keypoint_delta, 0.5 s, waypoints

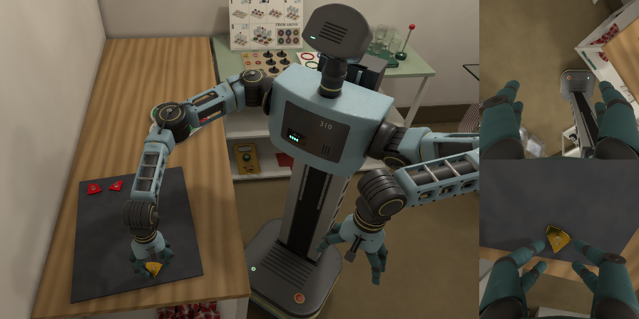R -208 945 531, 5 100 -5, 88 -2 47, 40, tips 19 -28 131, 19 28 131, -19 28 131, -19 -28 131. L 275 710 425, 0 100 0, -82 0 57, 112, tips 19 66 131, 19 -66 131, -19 -66 131, -19 66 131. Base. Camera 995, 3 70 72, 100 -4 0

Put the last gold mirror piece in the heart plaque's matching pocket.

R500507495500499501492501495t500501500i500500500m500500500r500500500 L499499502501501498501501498 B500500499
